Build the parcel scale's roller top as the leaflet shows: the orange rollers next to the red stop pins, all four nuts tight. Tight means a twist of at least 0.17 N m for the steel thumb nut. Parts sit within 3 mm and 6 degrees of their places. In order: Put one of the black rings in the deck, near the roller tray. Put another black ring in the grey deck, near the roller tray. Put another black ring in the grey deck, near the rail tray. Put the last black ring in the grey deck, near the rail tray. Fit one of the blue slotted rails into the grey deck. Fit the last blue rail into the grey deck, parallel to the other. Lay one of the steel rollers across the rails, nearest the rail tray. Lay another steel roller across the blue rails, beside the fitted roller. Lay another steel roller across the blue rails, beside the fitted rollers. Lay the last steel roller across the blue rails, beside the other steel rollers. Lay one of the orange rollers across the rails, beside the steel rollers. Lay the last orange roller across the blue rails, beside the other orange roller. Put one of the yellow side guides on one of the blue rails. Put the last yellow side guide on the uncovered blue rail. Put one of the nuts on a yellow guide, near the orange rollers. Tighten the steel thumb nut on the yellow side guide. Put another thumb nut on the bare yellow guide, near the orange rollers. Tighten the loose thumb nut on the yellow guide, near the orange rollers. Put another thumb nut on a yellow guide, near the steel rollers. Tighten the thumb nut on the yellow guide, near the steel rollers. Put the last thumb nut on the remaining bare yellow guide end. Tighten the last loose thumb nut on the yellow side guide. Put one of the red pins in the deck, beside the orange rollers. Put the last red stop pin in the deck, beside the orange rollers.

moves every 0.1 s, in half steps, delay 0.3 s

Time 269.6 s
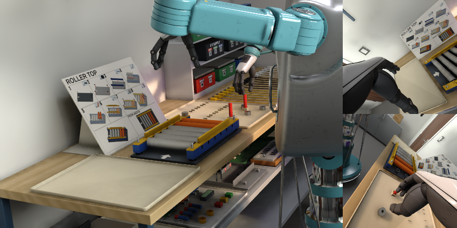C515 R565629798500600500423500436034t515523624i521571626m504571626e629551774 L501572651500600500595500468096t515512623i521394624m504394625e502528573

hold
hold
hold
hold
R499500498
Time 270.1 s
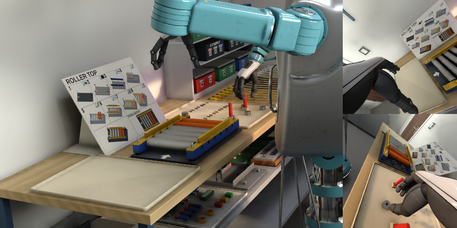C515 R566635800500600500415500448034t515523624i521571626m504571626e630552774 L501572651500600500595500468096t515512623i521394624m504394625e502528573

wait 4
Re500502500
Re500502500
Re500502500
Re500500500
Re511522494
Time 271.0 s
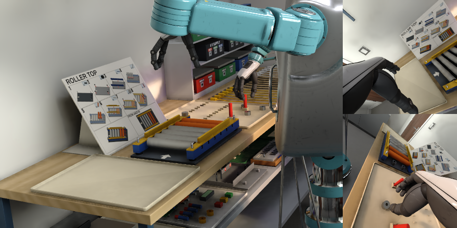C515 R566635800500600500415500448034t515523624i521571626m504571626e630552774 L501572651500600500595500468096t515512623i521394624m504394625e502528573

Re515530493
Re520538490
Re526544488
R512500509e528556484
Re527564479
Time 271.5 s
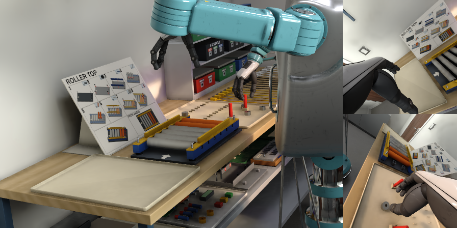C515 R565635800500600500415500447034t515523624i521571626m504571626e630553774 L501572651500600500595500468096t515512623i521394624m504394625e502528573

Re519560478
Re505560481
Re499562478
Re492564476
Re486564475
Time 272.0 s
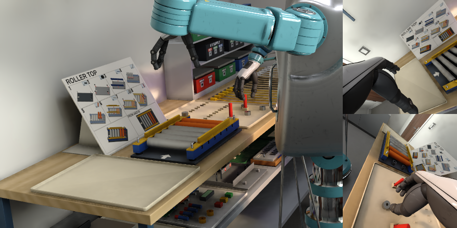C515 R566635800500600500415500448034t515523624i521571626m504571626e635566770 L502572651500600500595500468096t515512623i521394624m504394625e502528573

Re481560475
Re472558473
Re468554474
R500500500e475536484
Re490514493
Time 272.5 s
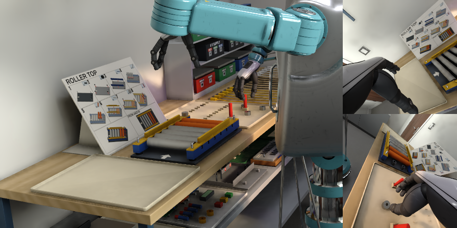C515 R566635800500600500415500448034t515523624i521571626m504571626e632583764 L501572651500600500595500468096t515512623i521394624m504394625e502528573

hold
hold
R498526501
R500554503
R500566503
